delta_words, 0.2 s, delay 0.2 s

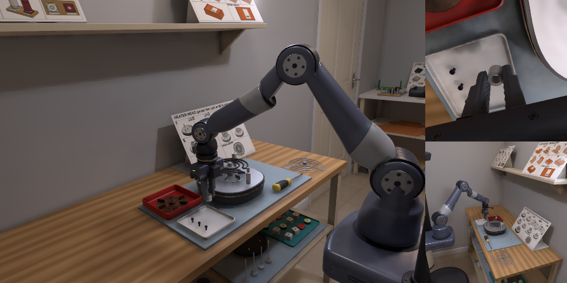R -39 486 908, -1 100 0, 71 1 70, 19. Base. Camera 571, -2 31 95, 100 5 0

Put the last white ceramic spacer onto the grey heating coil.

R right 60 up 51 away 42 tipaway 0 close 19 B500500500
